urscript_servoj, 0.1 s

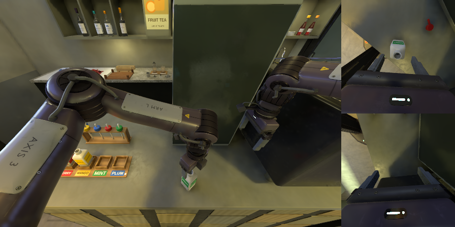R joints 148 51 -146 104 -77 30 -138, 464 -343 261, 0 0 -100, 100 -3 0, 110. L joints 111 -4 -107 98 -70 18 51, 374 -93 153, 0 0 -100, 64 -77 -1, 76. Torso joints 823. Base. Camera 142 -5 646, 78 0 -63, 0 -100 0
servoj([2.5855, 0.8815, -2.5449, 1.8211, -1.3357, 0.5254, -2.4089]) # right
rq_move(0) # right
servoj([1.9313, -0.0658, -1.8611, 1.7020, -1.2134, 0.3160, 0.8972]) # left
rq_move(80) # left
set_torso([0.823])
set_base([0.000, 0.000, 0.0000])

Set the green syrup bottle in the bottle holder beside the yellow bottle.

servoj([2.5865, 0.8835, -2.5457, 1.8226, -1.3360, 0.5249, -2.4095]) # right
servoj([1.9232, -0.0649, -1.8661, 1.7024, -1.2060, 0.3059, 0.8987]) # left
set_base([0.000, 0.000, 0.0001])
